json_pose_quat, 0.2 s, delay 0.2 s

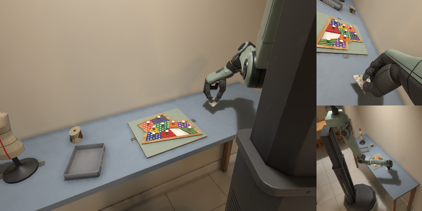R 521 4 76, -1 -1 -100, 31 95 -1, 4, tips 19 43 149, 31 66 150, 8 67 150, -13 48 77. Base. Camera -335 251 552, 86 3 -51, 1 -100 -5
{"arm": {"position": [0.521, 0.004, 0.076], "rotation": [0.003, -0.159, -0.987, 0.005], "gripper": 0.004, "thumb": [0.019, 0.043, 0.149], "index": [0.031, 0.066, 0.150], "middle": [0.008, 0.067, 0.150], "ring": [-0.013, 0.048, 0.077]}, "base": [0.000, 0.000, 0.000]}

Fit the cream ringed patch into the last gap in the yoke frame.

{"arm": {"position": [0.511, 0.060, 0.076], "rotation": [0.000, -0.397, -0.918, 0.001], "gripper": 0.001, "thumb": [0.020, 0.045, 0.148], "index": [0.031, 0.065, 0.150], "middle": [0.008, 0.066, 0.150]}}
